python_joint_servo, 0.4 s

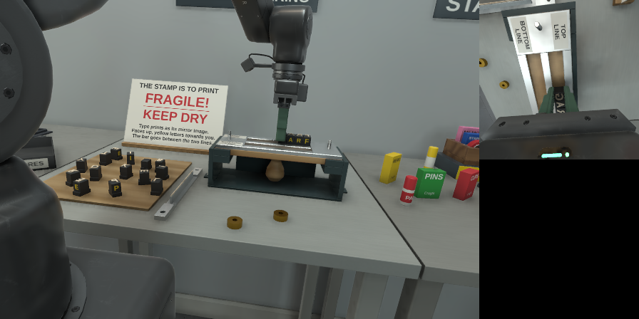R joints 19 48 74 0 58 -106, 574 -243 107, 0 0 -100, 100 -4 0, 18. Torso joints 468. Base. Camera -85 -207 251, 95 8 -31, 10 -99 6
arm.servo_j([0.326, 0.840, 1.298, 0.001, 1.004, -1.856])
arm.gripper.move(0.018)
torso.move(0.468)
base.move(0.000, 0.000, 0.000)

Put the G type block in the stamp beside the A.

arm.servo_j([0.328, 0.844, 1.298, 0.001, 1.000, -1.858])
arm.gripper.move(0.028)
